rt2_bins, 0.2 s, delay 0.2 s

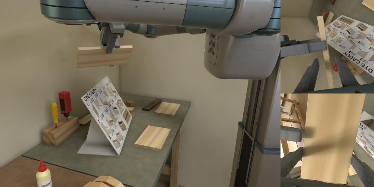R 519 -189 416, -35 61 -71, 34 -62 -70, 128. L 530 -114 464, 34 -62 -71, -34 62 -71, 46. Base. Camera 318 790 538, 7 -95 -30, -100 -8 0

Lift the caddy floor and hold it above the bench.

0 128 128 128 129 127 128 20 134 116 114 128 128 128 164 128 128 128
